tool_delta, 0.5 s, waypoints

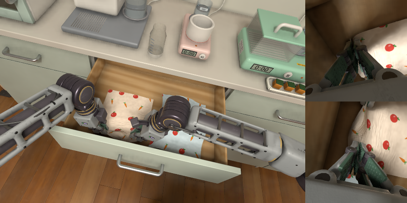R 27 643 266, -39 92 8, 19 0 98, 2. L -110 646 286, 18 98 -3, 20 -1 98, 3. Camera 1354, 11 83 54, 99 -13 0

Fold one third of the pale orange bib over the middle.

R500493496508499504502 L501494497509501498503
